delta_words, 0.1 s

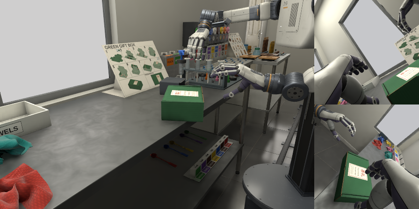R 197 133 1039, -8 99 -15, -47 -17 -86, 73, tips 15 3 124, 21 91 125, 4 91 125, -12 91 122, -28 93 108. L 220 196 761, -78 53 33, 49 85 -21, 73, tips 15 -3 124, 21 -91 126, 4 -91 125, -12 -91 122, -28 -93 108. Base. Camera 348, -1 33 94, 100 2 0

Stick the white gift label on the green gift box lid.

done
